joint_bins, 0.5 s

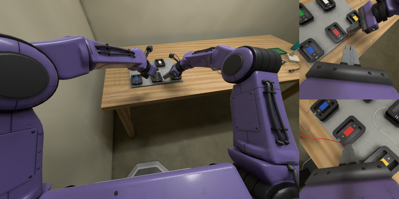R joints 124 10 3 67 52 -56 104, 684 -192 57, 30 54 -78, 86 -50 -1, 0. L joints 142 -12 29 82 23 -25 154, 602 -102 151, 43 -51 -75, -73 -69 5, 3. Torso joints 628. Camera 125 -9 537, 61 -8 -79, -12 -99 0

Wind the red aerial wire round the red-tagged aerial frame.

105 119 131 88 128 114 149 0 120 126 120 115 127 125 128 1 128
